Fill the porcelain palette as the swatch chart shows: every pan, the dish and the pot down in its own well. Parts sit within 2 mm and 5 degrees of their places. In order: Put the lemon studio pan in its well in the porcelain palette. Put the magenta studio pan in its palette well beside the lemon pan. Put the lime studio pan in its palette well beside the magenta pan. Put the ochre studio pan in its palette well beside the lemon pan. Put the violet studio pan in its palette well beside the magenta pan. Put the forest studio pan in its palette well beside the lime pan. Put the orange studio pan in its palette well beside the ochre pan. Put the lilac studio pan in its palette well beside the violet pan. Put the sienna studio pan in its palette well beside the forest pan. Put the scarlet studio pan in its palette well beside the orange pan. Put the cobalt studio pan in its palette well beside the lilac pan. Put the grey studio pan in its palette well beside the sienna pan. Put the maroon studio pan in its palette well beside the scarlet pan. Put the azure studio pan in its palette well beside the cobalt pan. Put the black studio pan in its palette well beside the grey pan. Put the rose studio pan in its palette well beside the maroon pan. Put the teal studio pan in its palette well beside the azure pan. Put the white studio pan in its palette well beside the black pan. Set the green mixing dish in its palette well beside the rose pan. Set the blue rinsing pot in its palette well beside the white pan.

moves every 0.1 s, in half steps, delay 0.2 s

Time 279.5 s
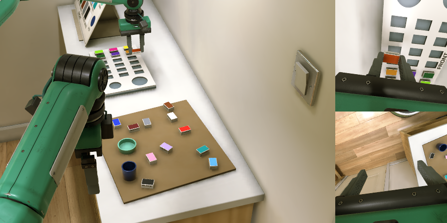C538 R466659416501600501487500599110e438629330 L471723633500600499403500475033e378650624

L493522507
L499510499
hold
hold
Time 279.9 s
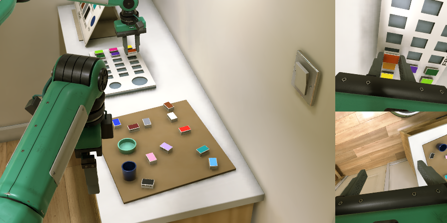C538 R466659416501600501487500599110e438629330 L467729640501600500404501471033e376652625

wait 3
L500498497
hold
L498496496
hold
hold
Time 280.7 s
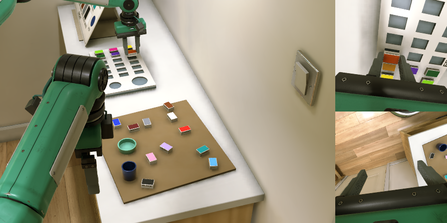C538 R466659416501600501487500599110e438629330 L467729639501600500404501471033e376652625

L499504499
L499510499499498501500
L499512499
L499508499
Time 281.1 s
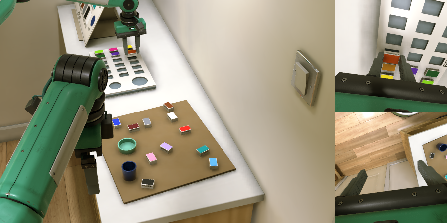C538 R466659416501600501487500599110e438629330 L467730639501600500404501471033e377653624

L499506499
L497506497
L497506497
L499506499
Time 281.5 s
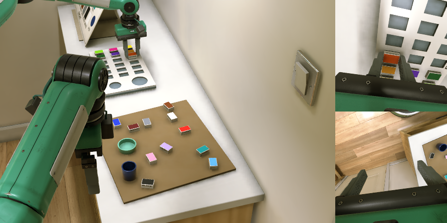C538 R466659416501600501487500599110e438629330 L467732639500600499405500470033e377653624

hold
hold
hold
L499498499501500499510
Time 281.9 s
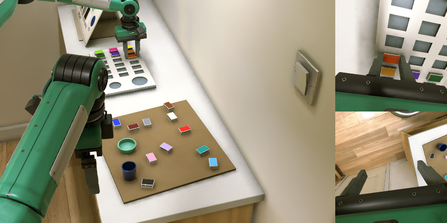C538 R466659416501600501487500599110e438629330 L467734639500600499405500470033e378653624

L499498499500500500509
L499498499500500500500
hold
hold
hold
